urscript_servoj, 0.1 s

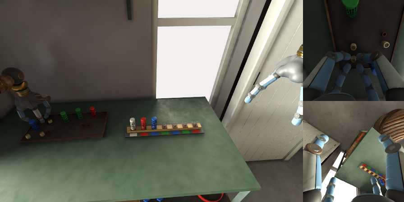R joints 70 104 -75 100 107 -101 -56, 628 -439 313, 0 0 -100, 0 100 0, 195, tips 0 -110 179, 109 0 179, 0 109 179, -109 0 179. L joints 69 84 -87 61 84 -90 45, 687 737 47, 0 -1 -100, -61 -80 1, 32, tips 0 26 179, 26 0 179, 0 -26 179, -26 0 179. Torso joints 254. Base. Camera 123 10 662, 79 8 -61, 10 -99 0
servoj([1.2179, 1.8223, -1.3120, 1.7453, 1.8684, -1.7713, -0.9800]) # right
rq_move(0) # right
set_thumb([0.000, -0.110, 0.179]) # right
set_index([0.109, 0.000, 0.179]) # right
set_middle([0.000, 0.109, 0.179]) # right
set_ring([-0.109, 0.000, 0.179]) # right
servoj([1.2026, 1.4690, -1.5162, 1.0694, 1.4626, -1.5688, 0.7851]) # left
rq_move(213) # left
set_thumb([0.000, 0.026, 0.179]) # left
set_index([0.026, 0.000, 0.179]) # left
set_middle([0.000, -0.026, 0.179]) # left
set_ring([-0.026, 0.000, 0.179]) # left
set_torso([0.254])
set_base([0.000, 0.000, 0.0000])

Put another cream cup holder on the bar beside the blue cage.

servoj([1.2024, 1.4531, -1.5192, 1.0687, 1.4488, -1.5559, 0.7851]) # left
set_thumb([0.000, 0.026, 0.178]) # left
set_index([0.026, 0.000, 0.178]) # left
set_middle([0.000, -0.025, 0.178]) # left
set_ring([-0.026, 0.000, 0.178]) # left
set_base([0.000, 0.000, -0.0004])
